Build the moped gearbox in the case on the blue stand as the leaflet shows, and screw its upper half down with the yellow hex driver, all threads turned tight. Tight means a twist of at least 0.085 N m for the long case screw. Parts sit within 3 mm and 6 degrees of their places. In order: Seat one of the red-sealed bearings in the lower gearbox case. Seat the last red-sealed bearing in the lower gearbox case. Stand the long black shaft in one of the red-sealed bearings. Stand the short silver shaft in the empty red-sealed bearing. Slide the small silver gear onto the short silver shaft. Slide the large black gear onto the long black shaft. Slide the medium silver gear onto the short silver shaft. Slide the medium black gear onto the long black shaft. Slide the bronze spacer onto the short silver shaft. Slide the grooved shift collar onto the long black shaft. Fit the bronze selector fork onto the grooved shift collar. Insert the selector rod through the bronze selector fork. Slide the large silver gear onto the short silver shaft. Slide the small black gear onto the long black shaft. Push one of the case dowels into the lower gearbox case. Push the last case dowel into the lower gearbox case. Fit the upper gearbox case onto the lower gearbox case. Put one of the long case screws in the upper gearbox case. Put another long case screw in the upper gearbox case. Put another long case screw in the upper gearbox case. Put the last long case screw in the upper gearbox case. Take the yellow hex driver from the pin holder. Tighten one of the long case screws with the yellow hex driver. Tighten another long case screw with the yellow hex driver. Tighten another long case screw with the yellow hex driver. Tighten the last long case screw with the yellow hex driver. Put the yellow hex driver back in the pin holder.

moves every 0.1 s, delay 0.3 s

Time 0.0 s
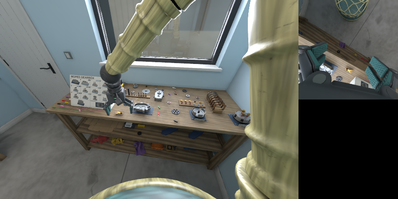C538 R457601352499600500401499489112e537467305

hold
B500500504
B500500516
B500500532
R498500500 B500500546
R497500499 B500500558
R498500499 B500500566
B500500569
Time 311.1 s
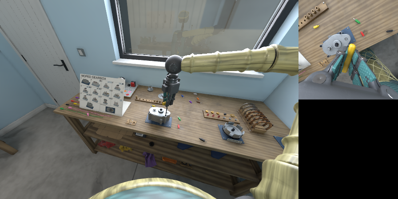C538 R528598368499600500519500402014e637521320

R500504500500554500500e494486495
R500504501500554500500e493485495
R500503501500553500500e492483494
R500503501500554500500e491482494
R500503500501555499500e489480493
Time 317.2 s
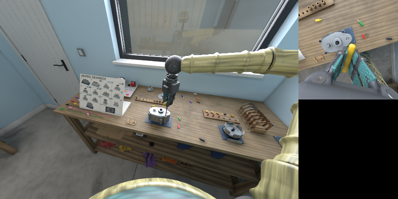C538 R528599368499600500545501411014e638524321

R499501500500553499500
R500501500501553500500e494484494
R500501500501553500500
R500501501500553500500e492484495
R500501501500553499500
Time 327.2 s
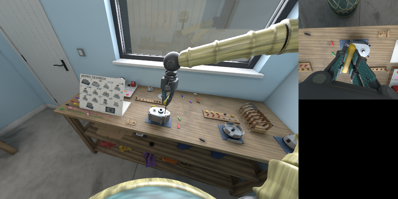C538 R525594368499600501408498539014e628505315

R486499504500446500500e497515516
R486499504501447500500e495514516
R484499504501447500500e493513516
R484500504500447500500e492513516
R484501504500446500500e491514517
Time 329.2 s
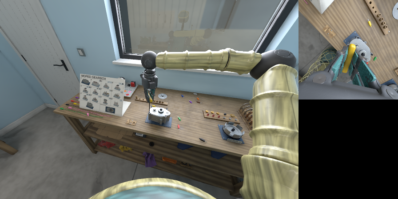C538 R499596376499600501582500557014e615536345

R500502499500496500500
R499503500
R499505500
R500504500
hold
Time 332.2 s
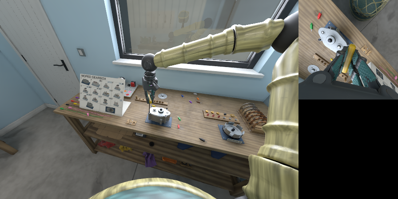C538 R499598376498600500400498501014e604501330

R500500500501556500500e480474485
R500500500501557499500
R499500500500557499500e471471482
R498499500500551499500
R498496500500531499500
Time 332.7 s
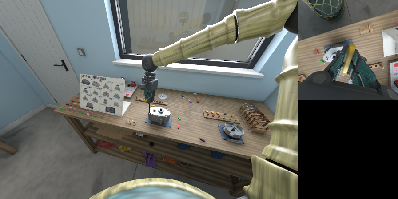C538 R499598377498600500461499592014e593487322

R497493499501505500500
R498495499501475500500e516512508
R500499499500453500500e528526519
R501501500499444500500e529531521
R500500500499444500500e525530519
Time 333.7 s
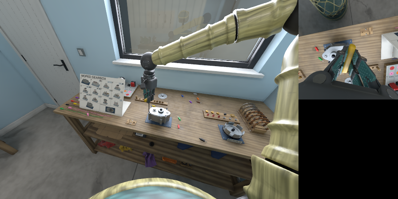C538 R498596376499600501414499551014e601496328

R500500500500446499500e511523511
R499500500500446499500
R500501500500446500500e510522510
R500500500500447500500
R500500500500447499500e508520509
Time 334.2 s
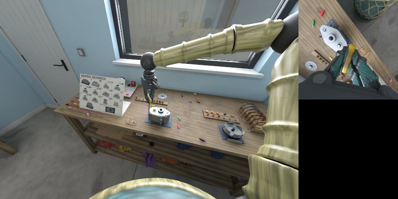C538 R499596376500600500418500443014e608509334

R500500500500448499500
R499501500500448500500e506518507
R499500500500448500500e506519507
R500500500500448499500
R500500500500448500500e504516506
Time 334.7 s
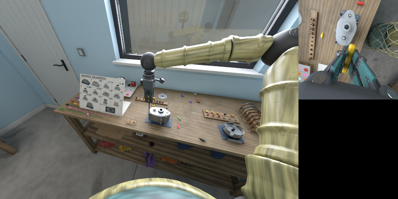C538 R499597376500600500493500400014e612520339

R499500500500448500500
R499500500500449500500e504516506
R500500500500449500500
R500500500500449500500e503515505
R500499499501448500500
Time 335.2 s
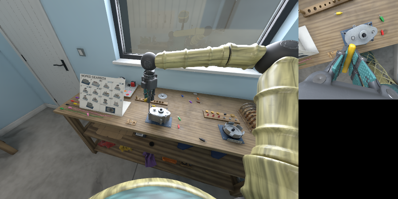C538 R499597377499600501579501439014e614528342

R500500499501448499500e502515505
R499501500500458499500
R499502500500474500500
R500502500500487500500
R500504499500495500500
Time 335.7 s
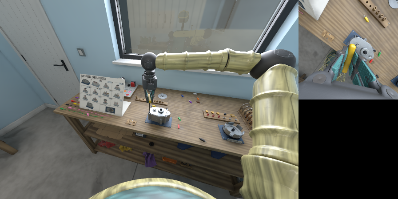C538 R499597376499600501596500530014e615536345

R499504500
hold
hold
R500501500500504500500
R500501500500522501500e501497498
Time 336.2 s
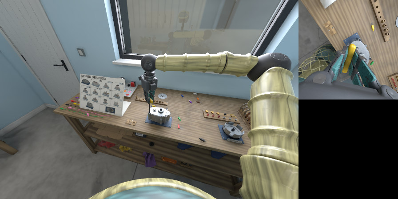C538 R499599377500600500589500546014e615537345

R500501500500542501500e501494497
R500501500500551500500
R500501500500553500500e497487496
R500500500500554500500
R500500500500553501500e498487495
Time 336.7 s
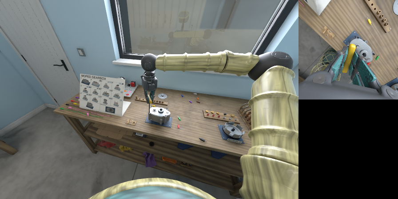C538 R499599377499600501600501505014e615533344

R500500500500553501500
R500500500500553500500e497486495
R500500499500553500500
R499500499500553500500e496486495
R499500500500552500500
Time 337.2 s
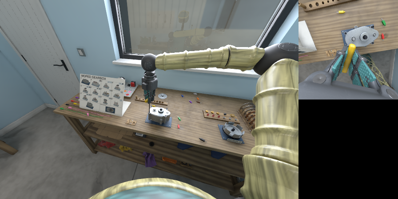C538 R499599377499600500550501413014e614526341

R499500500500552500500e494483494
R500500500500553500500
R500500500500553500500e494483493
R500500500500554500500
R499500500501553500500e492481492
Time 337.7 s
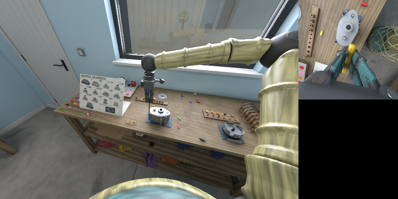C538 R499599376500600500463500407014e611516338

R499501500501552500500
R499501500500553500500e490479490
R500501501500554500500e489479490
R500501500500555500500
R500501500501555500500e485475487
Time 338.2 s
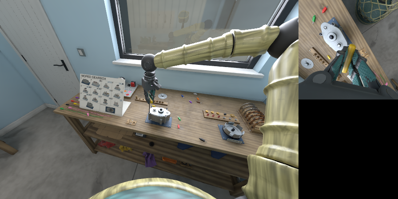C538 R499599376499600500402499481014e606506333

R499501500501556499500
R499501501500556499500e480473486
R500501501500556499500
R500501500500556500500e475472483
R499500500501552499500e475474484
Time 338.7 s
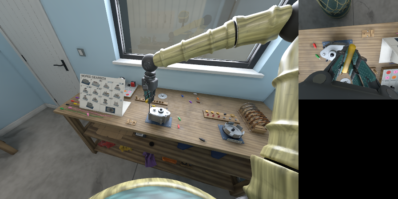C538 R499598377498600500434499575014e598493326

R497497499501531499500
R497494499500505499500
R497494499500475500500
R499498499500453501500e524524516
R501501500500444500500e527531520
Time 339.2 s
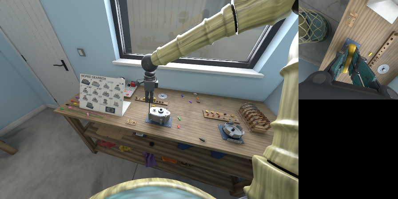C538 R499598376499600501508499600014e588482320

R501501501500443499500e524530518
R500500500500445499500
R499499499500446499500e517526514
R500499499500446500500
R501501500500445500500e514525513
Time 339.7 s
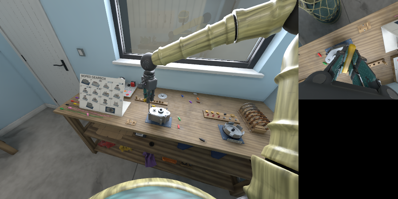C538 R498597376499600501420499561014e600496328

R500500500500446500500
R499500500500446499500e510523511
R500500500500446499500
R500501500500446499500e509521509
R500500500500447500500
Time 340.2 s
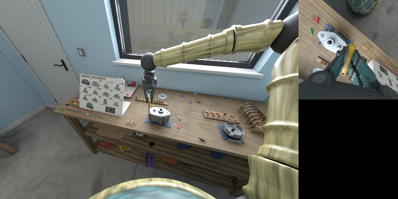C538 R499597376499600500407500463014e608509335

R500500500500447500500e507519508
R499500500500449500500
R499501500500449500500e505518507
R500500500501448499500
R500500500501449500500e505517506
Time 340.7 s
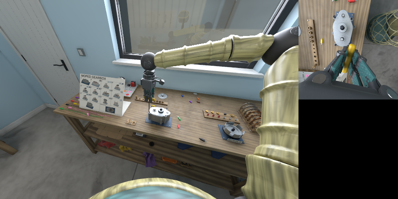C538 R499597376499600500481500402014e611519339

R499499500500449500500
R500500500500448499500e503517507
R500500500500448499500
R499501500500448500500e503515505
R499500500500448500500
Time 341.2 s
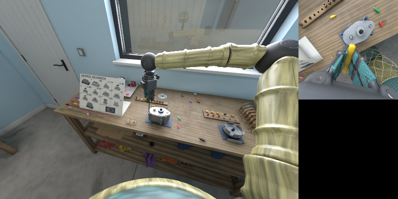C538 R499597377500600501571501430014e614528342

R500500499500448500500e502516505
R500499500500448500500
R500501500500457500500e501512504
R500501500500472500500
R499503499500486500500
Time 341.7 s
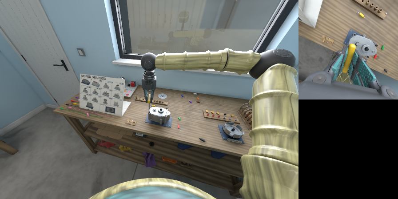C538 R499597376499600500599501511014e615536345

R499504499500495500500
R499504500
R499502500500500500500
hold
hold
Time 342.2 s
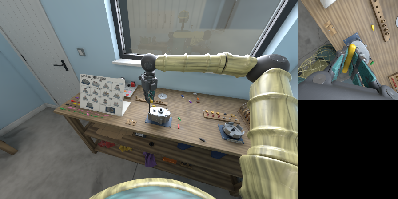C538 R499599377499600501589500546014e615538345

R500502500
R500502500500513501500e501501499
R500501500500534501500
R500501501500548500500e499490497
R500501501500553500500
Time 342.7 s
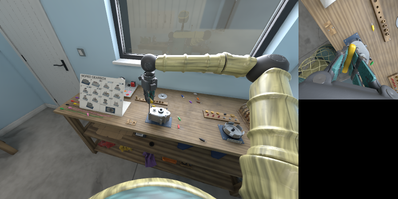C538 R499599377499600501590500544014e616538345

R500501500500554500500e498487496
R500501500500554500500
R500501500500553500500e498488496
R500501500500553500500
R500501500500553500500e497485495
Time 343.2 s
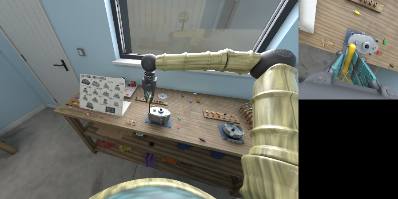C538 R499599377499600501590501457014e614531343

R500501500500553500500
R499501500500553500500e496484494
R499501500500553500500e496487495
R499501500500553500500
R499501500501553500500e495483493
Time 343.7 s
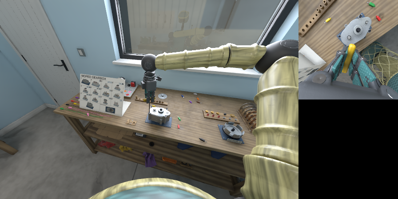C538 R499599377499600500512500401014e613523340

R499501500501553500500
R500501500501553500500e494482492
R500501500500553500500
R500501500500552500500e492481492
R499501500501552500500
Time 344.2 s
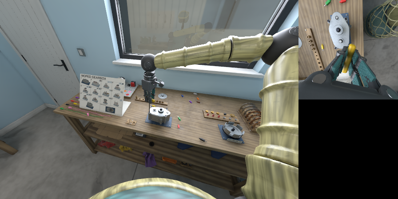C538 R499599377499600500416499445014e609513337

R499501500501553500500e488478490
R499501501500554499500e487479490
R500501501500554500500e486478489
R500501500500555500500e484474487
R500501500501556499500e481473486
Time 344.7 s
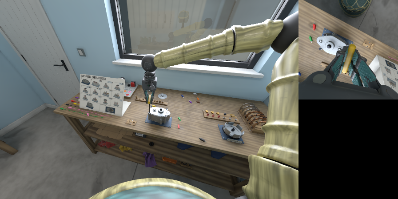C538 R499599377499600500405499531014e604502331

R499501500500557499500
R499501500500557499500e474470483
R499499500500545499500
R498496499500522499500
R497494499500493499500e502502502
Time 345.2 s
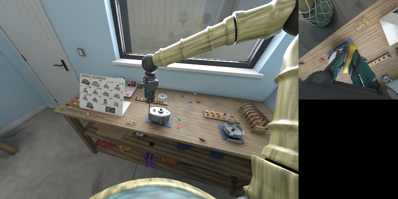C538 R499599377498600500480499598014e594488323

R498495499500464500500e517518512
R500499500500448501500e524527516
R501501500500444500500e523529517
R500500499500443499500
R499500499500444499500e516526514
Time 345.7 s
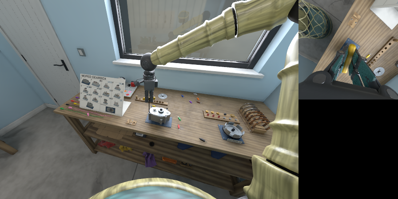C538 R498597376499600501465499594014e596491325

R499500500500446500500
R501501501500446500500e514526513
R501500500500445500500
R500500499500446500500e511522510
R499500500500446499500e509522510
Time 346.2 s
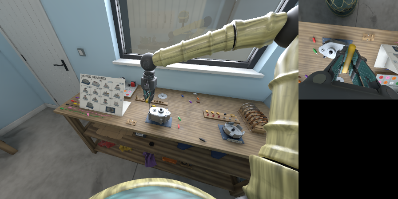C538 R498597376499600500404499526014e606505333

R500500500501447499500
R500500500500448500500e507519508
R500500500500448500500
R500501501500448500500e506519508
R499500500501449500500e504519508
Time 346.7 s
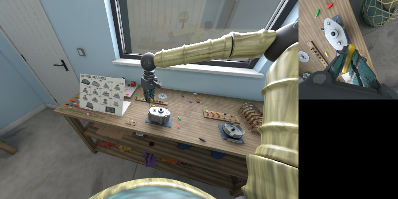C538 R499597376500600500427500432014e610516337

R499500500501449499500
R500500500500448499500e503515506
R500500500500447500500
R499501500500448500500e504517506
R500500500500448500500
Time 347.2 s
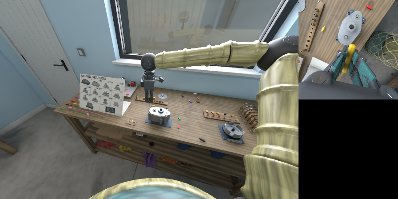C538 R499597377500600501525501403014e613525341

R499500500500448500500e503515505
R499499499500448500500e502515505
R500500499501449499500
R500500500501448500500e502513504
R499500500500449500500
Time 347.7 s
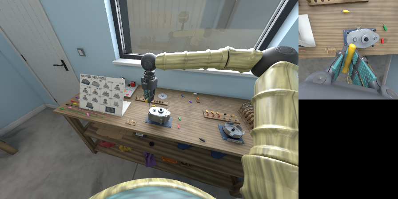C538 R499598377499600500591501459014e615533344

R500501500500462499500e501511504
R500501500500477500500
R500503499500489500500
R500504500
R499504500
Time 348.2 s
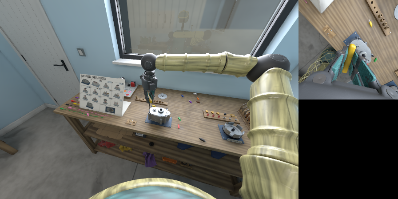C538 R499598377499600500590501543014e616539346

R499502500
hold
hold
R500502500500522500500e500497499
R500501500500544501500
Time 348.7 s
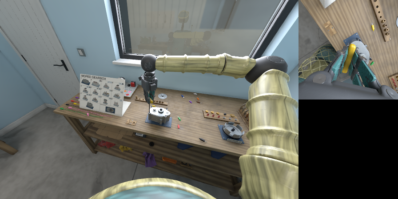C538 R499599377499600501589500546014e615540346

R500501500500552501500e499489496
R500501500500554500500
R500501500499554500500e498488496
R500501500500554500500
R500501500500553500500e498487496
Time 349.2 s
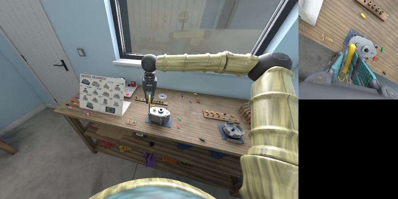C538 R499599377499600501594501466014e615534344

R500501500500553501500
R500501500500553501500e498487495
R500501500500553500500
R499501500500552500500e496486495
R499501500500553500500
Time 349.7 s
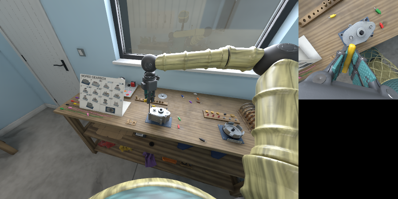C538 R499599377499600500531501405014e614527342

R499501500500553500500e495484494
R499501500500553500500e496485494
R499501500501553500500
R499501500501552500500e494482493
R500501500501553500500
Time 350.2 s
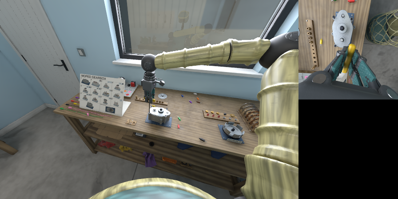C538 R499599377500600500436499423014e611518339

R500501501500553500500e493482492
R500501501500553500500
R500501500501553500500e490479490
R499501500501554499500
R499501501500554499500e485476489
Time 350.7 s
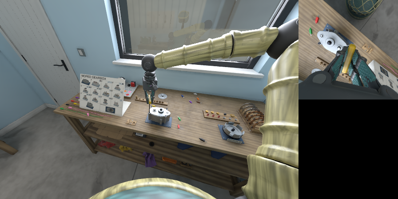C538 R499599377499600499401499512014e607508334

R500501501500555499500e485477488
R500501500501555499500
R500501500501555499500e479472485
R499500500500553499500
R498498500500534499500e483481490
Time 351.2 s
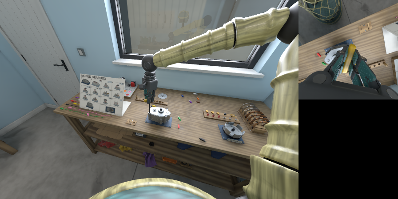C538 R499599377498600500469499595014e599495327

R498495499500510499500
R498494499500481500500e508508505
R499497499500456501500e519522513
R500500500501446500500e521527516
R500501500500445500500
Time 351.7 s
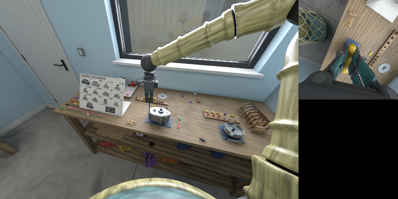C538 R499598376499600500497500600014e595489324

R500500499500446500500e516527514
R500500499500446500500
R501500500500446499500e512524512
R500500501501445499500
R499501500501445500500e510523511
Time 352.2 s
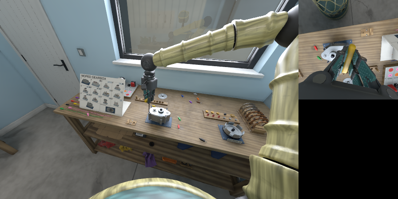C538 R499598376499600500413499549014e605503331

R499500499500446500500
R501500500500447500500e508521509
R500500501500448500500e507521509
R500501500500448499500e505519508
R500500500500448499500
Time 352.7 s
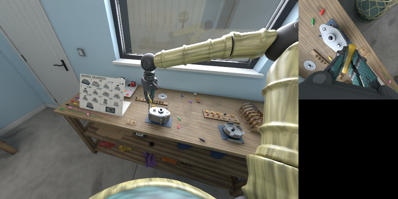C538 R499598376499600500413499450014e610515337

R499500500501449500500e505516506
R500500500501448500500e505518507
R500501500500448500500
R500500500500449499500e503515506
R499499499500448499500
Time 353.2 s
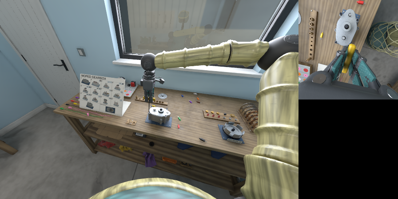C538 R499598377499600501493501400014e613524341

R499500500500448500500e503515505
R499500500500449500500e503516505
R500500500500449500500
R500500500500448500500e502513504
R499500500501448500500e502515505
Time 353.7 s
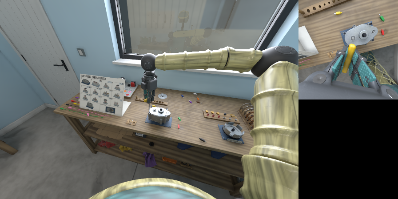C538 R499598376499600500584501446014e614532344

R499500500501449500500
R500500499500452499500e501512504
R500501499500466499500
R500502500500480500500
R499503500
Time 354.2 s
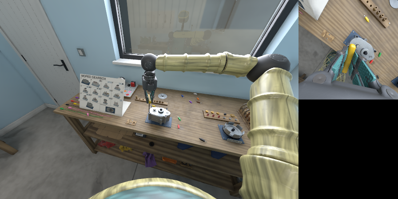C538 R499598376499600501596501529014e616539346

R500504500500498500500
hold
R500502500
hold
hold
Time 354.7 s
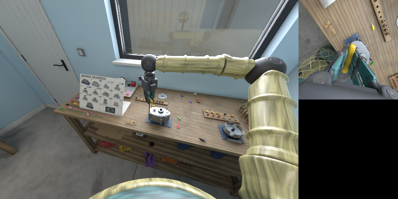C538 R499599377499600501589501546014e616541346

R500502500500522500500e499497499
R500501500500543500500
R500501500499552500500e499489497
R500501500500552500500
R500501500500551500500e498489497
R500501500500552500500
R500501500500552500500e498488496
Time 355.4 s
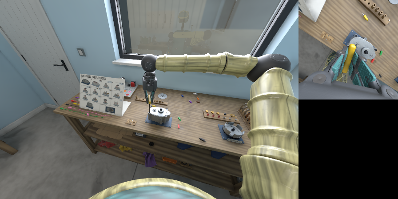C538 R499599377499600501599501486014e615536345

R500501500500552500500
R500501500500551501500e498488495
R500501500500552501500
R499501500500552500500e498486495
R499501500500552500500e496487496
